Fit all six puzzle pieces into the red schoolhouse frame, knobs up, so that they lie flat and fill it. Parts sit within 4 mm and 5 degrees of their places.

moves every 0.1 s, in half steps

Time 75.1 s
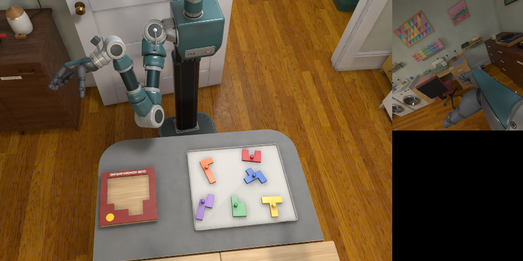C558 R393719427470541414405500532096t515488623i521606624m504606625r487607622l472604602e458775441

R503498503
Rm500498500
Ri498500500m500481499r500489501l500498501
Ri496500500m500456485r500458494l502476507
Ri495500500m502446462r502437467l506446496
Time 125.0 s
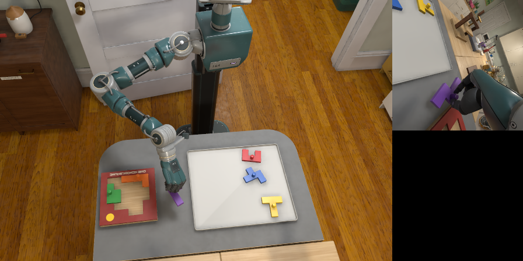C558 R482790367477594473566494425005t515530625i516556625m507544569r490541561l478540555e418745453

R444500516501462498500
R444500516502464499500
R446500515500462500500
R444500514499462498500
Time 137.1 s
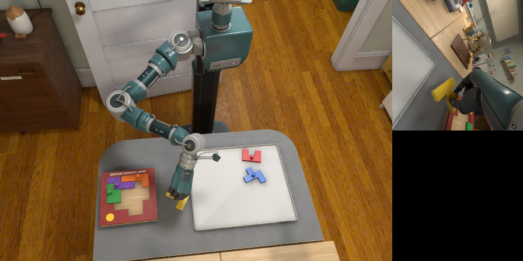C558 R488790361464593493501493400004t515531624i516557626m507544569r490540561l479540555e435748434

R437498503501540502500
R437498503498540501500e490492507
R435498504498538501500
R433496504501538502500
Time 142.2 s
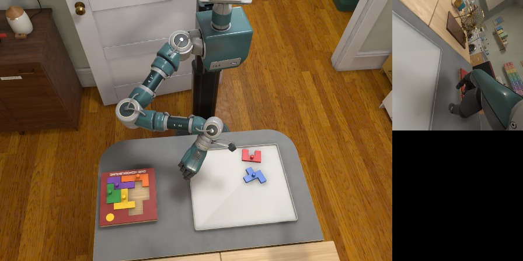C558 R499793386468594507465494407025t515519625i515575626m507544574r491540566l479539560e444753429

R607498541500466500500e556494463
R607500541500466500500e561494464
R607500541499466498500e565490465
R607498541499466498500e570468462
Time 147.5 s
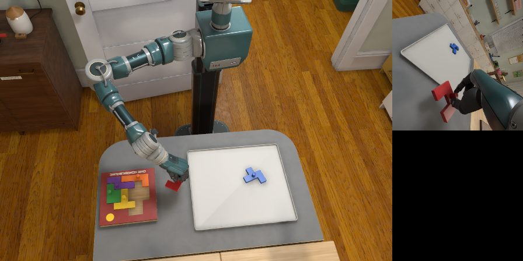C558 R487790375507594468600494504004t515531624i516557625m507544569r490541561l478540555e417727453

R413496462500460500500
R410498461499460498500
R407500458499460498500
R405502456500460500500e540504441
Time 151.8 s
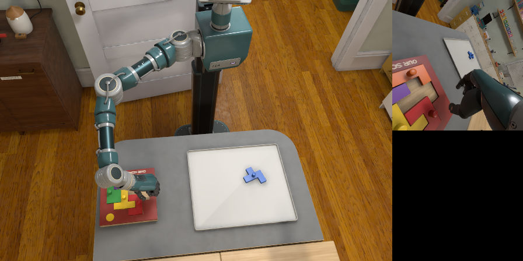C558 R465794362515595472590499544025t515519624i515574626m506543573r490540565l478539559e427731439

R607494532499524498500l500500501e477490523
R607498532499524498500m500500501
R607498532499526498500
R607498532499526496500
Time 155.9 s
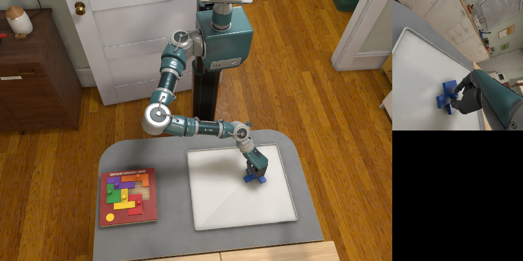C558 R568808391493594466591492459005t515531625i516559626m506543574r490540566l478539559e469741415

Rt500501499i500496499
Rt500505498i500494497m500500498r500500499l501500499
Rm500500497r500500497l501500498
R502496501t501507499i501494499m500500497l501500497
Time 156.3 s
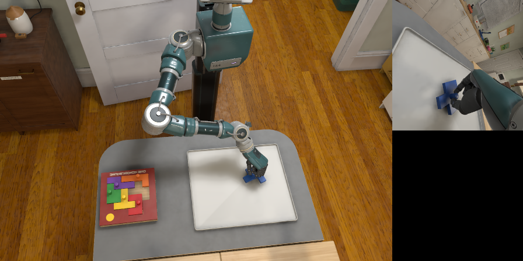C558 R568808390493594466591492459004t515531624i516557625m506543573r490540564l479539558e469741415

R501478502m500500497r500500497
R499456502
R482436501500502500500i501493498m500500498r499501498l500501499e478456502
R460428497500504500500e461446509
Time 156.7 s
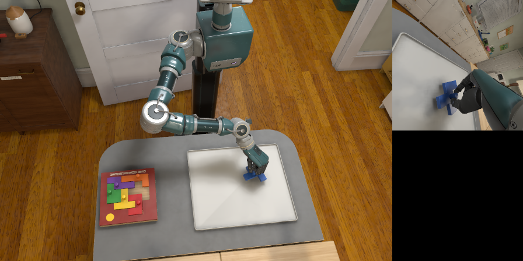C558 R568802390493594466591492459004t515532625i516557627m506543570r491540562l479539556e467736415

R429440491500506500500
R406462489501508502500
R395480488501508502500
R395490488500508500500
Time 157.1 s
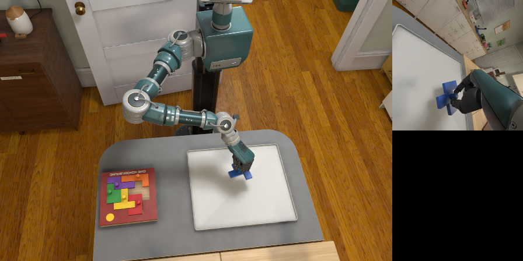C558 R548790387491594466589492454004t515531625i516557626m506543569r490541561l479540555e450730421

R394496486502508499500
R394498486502508501500
R392500487501508502500
R392500487500508500500
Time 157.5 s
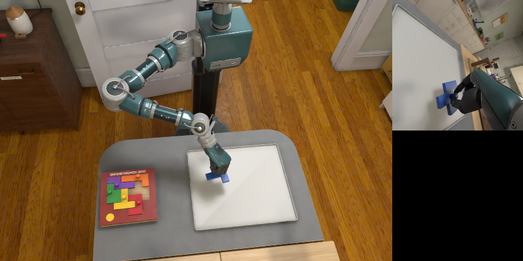C558 R525790384489594467586492449004t515531625i516557626m506543569r490541561l479540555e431730435

R393500489500510500500
R394500486501510502500
R394500486501508502500
R394500486501508502500
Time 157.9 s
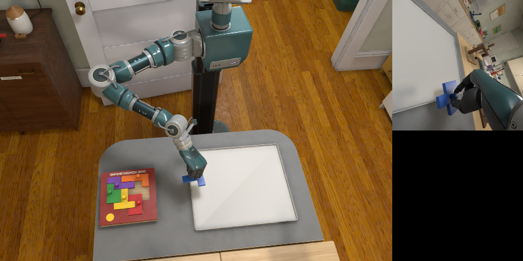C558 R501790380487594468582493444004t515531625i516557626m506543569r490541561l479540555e418730450

R394498486500510500500
R394498486500508500500
R394500486500508500500
R394502486500508500500
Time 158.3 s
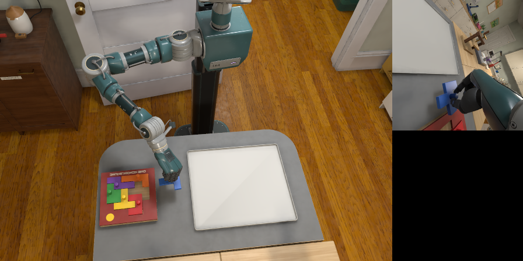C558 R481790377485594469579492439004t515531625i516557626m506543569r490541561l479540555e411730465

R394504486502508501500
R396506486501506502500
R407516487500506500500
R423528491500506500500
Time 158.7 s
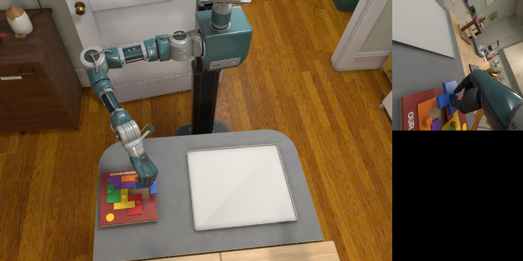C558 R455792373483594470575493434004t515531625i516557626m506543569r490541561l479540555e408731473

R455536496
R485536500
R503522503
R503506503
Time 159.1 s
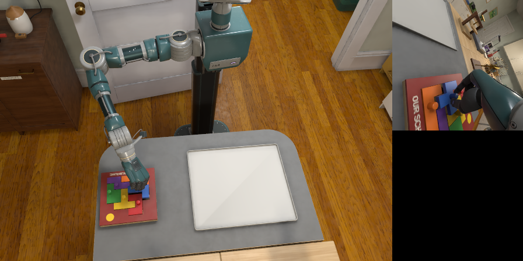C558 R449799372482594471574493433004t515531625i516557626m506543569r490541561l479540555e408731473

hold
hold
R501502502499498498500
R499504498499498496500
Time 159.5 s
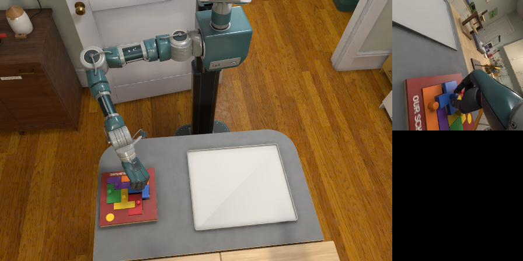C558 R449799372483594470575493434004t515531625i516557626m506543569r490541561l479540555e408731473

R500506500
R502508501
R503510503
R502510501
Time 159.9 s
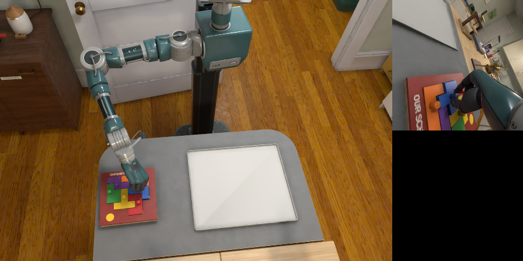C558 R448801371484594470575492434004t515531625i516557626m506543569r490541561l479540555e408731473

R502510501
R503508503
R503504503
R503500503
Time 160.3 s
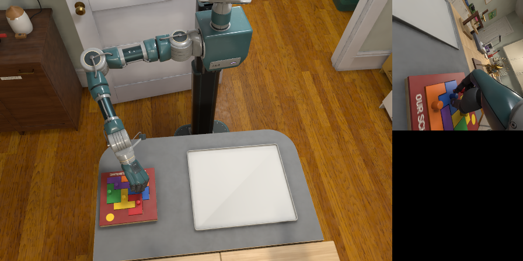C558 R448803371484594470575491434004t515531625i516557626m506543569r490541561l479540555e408731472

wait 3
Rt500504499i501496499
R503498503t500501500i500499500
Rt500499500i500501500
Rt500499500i500501500
R503496503t501498500i500502500
R503492503t500498500i499502500
R502476501t500495499i499506499m500500501r500500501l500500501
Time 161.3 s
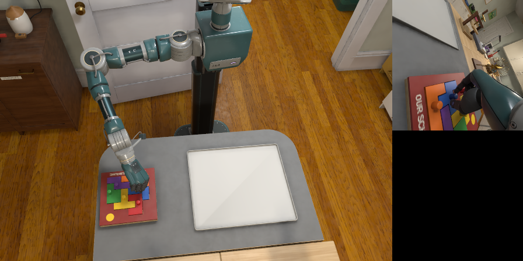C558 R448802372484594470575492434008t515528625i515560627m506543569r490541561l479540555e408731472

R503458503t500491500i499512499m500500502r500500502l500500502
R505436511t500488500i499515499m500499503r500499503l500499503
R507420519t500493500i500510500m500500502r500499503
R511414532t500499500m500500502r500500502
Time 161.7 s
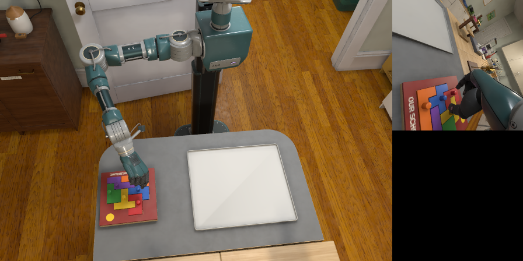C558 R449791373484594470575491434025t515518625i515574626m506543572r490540564l478539558e407730477

R516418543m500500502r500500502l501500501
R517426547t500501500m500500502
R517436545
R515452537
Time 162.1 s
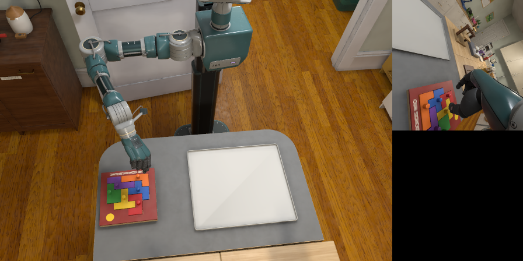C558 R452773383484594470575491434025t515519625i515574626m506543574r490540566l479539559e406730485

R510466528
R506482515
hold
hold
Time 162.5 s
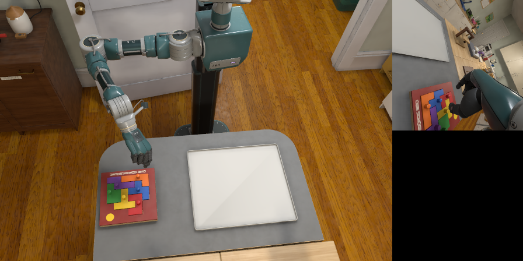C558 R453770386484594470575491434025t515519625i515574626m506543574r490540566l479539559e405730488

hold
R503498503
hold
hold
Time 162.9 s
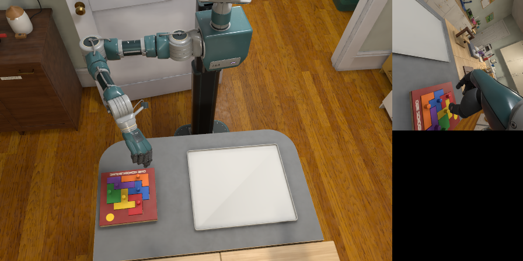C558 R453770386484594470575491434025t515519625i515574626m506543574r490540566l479539559e405730488

hold
hold
hold
hold
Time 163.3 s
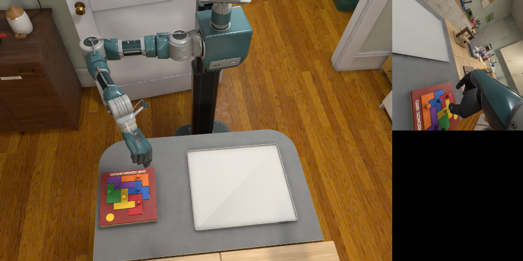C558 R453770386484594470575491434025t515519625i515574626m506543574r490540566l479539559e405730488

done
